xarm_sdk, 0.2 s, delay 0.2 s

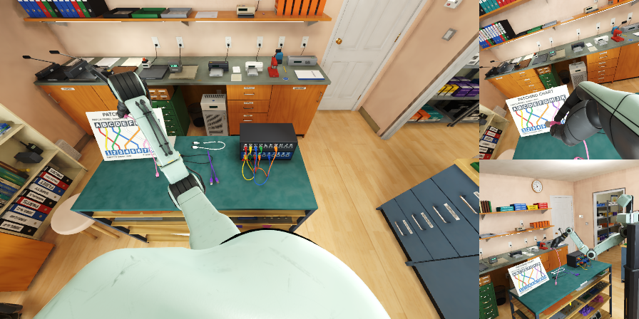R 333 705 1285, -38 64 -66, 92 28 -26, 0, tips 21 42 149, 22 69 150, 8 54 76, -14 52 67. Base. Head 30 52. Camera 95 38 1676, 53 31 -79, 50 -87 0
arm.set_servo_cartesian([333.1, 705.4, 1285.3, -158.6, -44.5, 91.7])
arm.set_gripper_position(0)
arm.move_thumb(20.8, 42.2, 148.6)
arm.move_index(21.6, 68.5, 150.1)
arm.move_middle(8.2, 53.7, 75.8)
arm.move_ring(-13.6, 51.7, 67.3)
base.move(0.0, 0.0, 0.0)
head.move(30.0, 52.0)

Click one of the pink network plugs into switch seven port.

arm.set_servo_cartesian([361.8, 702.8, 1380.3, -154.0, -46.9, 86.0])
arm.move_thumb(21.8, 49.3, 146.6)
arm.move_index(22.6, 62.5, 148.1)
arm.move_middle(8.2, 53.7, 77.8)
arm.move_ring(-13.4, 51.5, 68.5)
base.move(-0.1, 0.0, 0.0)
head.move(29.9, 52.0)
